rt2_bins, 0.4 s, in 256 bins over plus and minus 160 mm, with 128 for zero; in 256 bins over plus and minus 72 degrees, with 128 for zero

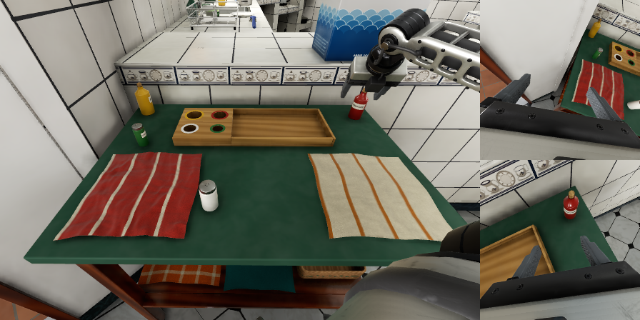R 432 -622 902, 39 -42 -82, -69 -72 4, 77. L 474 275 989, 72 -26 -64, -35 -94 0, 110. Base. Head -30 42. Camera 112 -42 1158, 64 -37 -67, -50 -87 0

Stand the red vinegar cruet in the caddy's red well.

0 139 77 119 125 120 119 77 128 128 128 128 128 128 0 128 128 128 128 128
